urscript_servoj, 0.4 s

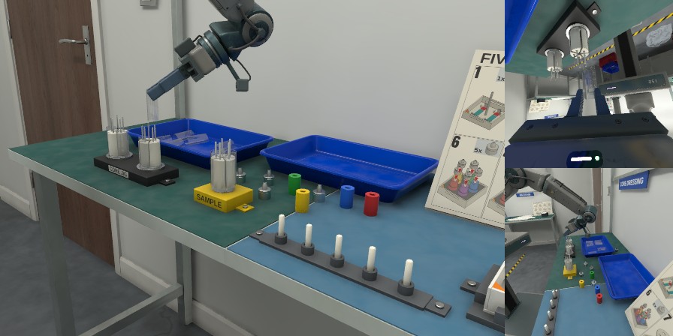R joints 2 58 13 72 14 100 -152, 522 118 175, -77 29 -57, -37 -93 3, 21. Torso joints 571. Base. Camera 210 -678 304, 53 79 -31, 83 -56 2
servoj([0.0410, 1.0130, 0.2213, 1.2527, 0.2466, 1.7527, -2.6463])
rq_move(207)
set_torso([0.571])
set_base([0.000, 0.000, 0.0000])

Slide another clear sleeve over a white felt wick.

servoj([0.0597, 1.0331, 0.2167, 1.2712, 0.2693, 1.7042, -2.6347])
rq_move(212)
set_base([0.000, 0.000, 0.0001])
